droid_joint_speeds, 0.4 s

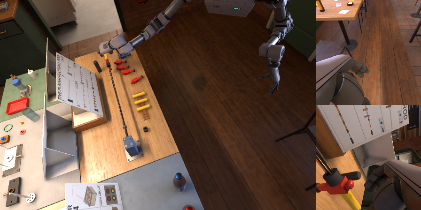R joints 24 40 63 -17 -73 30, 450 -753 1020, -39 -47 -79, 64 -76 13, 44, tips 15 17 124, 23 76 126, 5 76 125, -11 40 66, -27 38 60. L joints -36 23 135 0 -74 98, 301 345 915, 29 -42 -86, -35 -88 31, 96, tips 15 12 123, 26 -105 124, 5 -106 125, -16 -106 122, -40 -102 103. Torso joints 536. Base. Camera 1223 150 1873, -47 -33 -82, -42 90 -11

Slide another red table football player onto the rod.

[-0.21, -0.05, 0.47, 0.05, -0.37, 0.75, 0.54, 0.000, 0.000, 0.000, 0.000, 0.000, 0.000, 0.000, 0.000, 0.000, 0.000, 0.000, 0.000, 0.000, 0.000, 0.000, 0.00, -0.01, 0.00, 0.00, 0.00, -0.01, 0.00, 0.000, 0.000, 0.000, 0.000, 0.000, 0.000, 0.000, 0.000, 0.000, 0.000, 0.000, 0.000, 0.000, 0.000, 0.000, 0.000, 0.000, 0.000, 0.000]
